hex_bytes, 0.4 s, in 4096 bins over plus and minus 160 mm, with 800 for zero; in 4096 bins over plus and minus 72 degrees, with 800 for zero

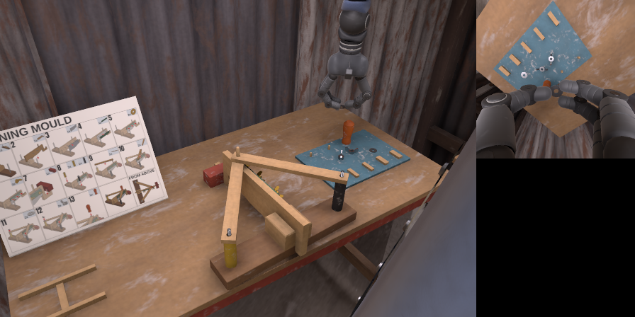R 299 602 1079, 0 100 1, -97 0 26, 11, tips 0 -18 158, 15 15 160, -15 15 160. Base. Camera 1593, -2 59 81, 100 3 0

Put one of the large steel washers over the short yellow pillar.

CC8AA671A8027FD6E6FFF800800800800800800800800800800800800
